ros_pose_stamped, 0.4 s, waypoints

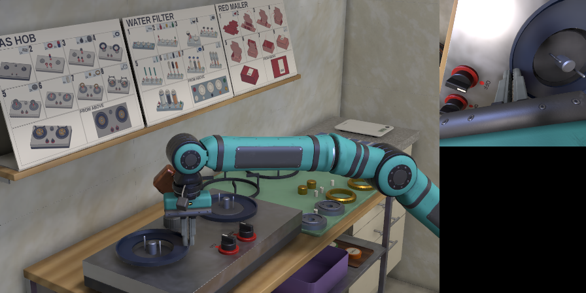R 726 720 117, 0 0 -100, 77 64 0, 5. Camera -75 1906 831, 49 -81 -31, -86 -51 0
pose: {position: {x: 0.7256, y: 0.7196, z: 0.1167}, orientation: {x: -0.427, y: -0.904, z: 0.002, w: 0.001}}
gripper: {position: 0.0050}

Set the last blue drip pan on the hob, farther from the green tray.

pose: {position: {x: 0.7262, y: 0.7195, z: 0.1105}, orientation: {x: -0.427, y: -0.904, z: -0.002, w: -0.001}}
gripper: {position: 0.0000}
